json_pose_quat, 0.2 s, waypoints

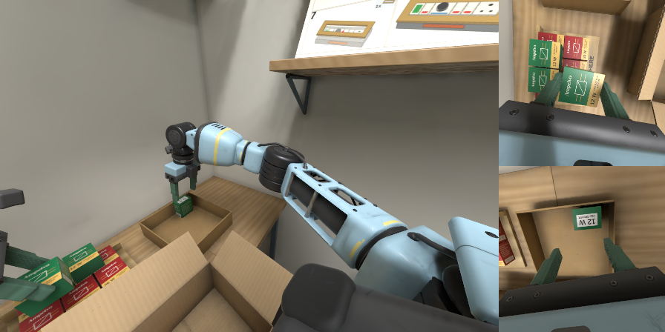R 679 -287 126, 10 9 -99, 28 -96 -6, 71. L 581 42 159, 3 -39 -92, -100 -2 -2, 62. Base. Camera 183 -69 468, 59 -68 -44, -75 -66 0
{"right": {"position": [0.679, -0.287, 0.126], "rotation": [0.039, -0.988, -0.142, -0.056], "gripper": 0.071}, "left": {"position": [0.581, 0.042, 0.159], "rotation": [0.129, 0.698, -0.688, 0.149], "gripper": 0.062}, "base": [0.000, 0.000, 0.000]}

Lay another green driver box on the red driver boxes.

{"right": {"position": [0.710, -0.286, 0.118], "rotation": [0.009, -0.993, -0.100, -0.055]}, "left": {"position": [0.580, 0.044, 0.153], "rotation": [0.108, 0.730, -0.663, 0.125], "gripper": 0.054}}
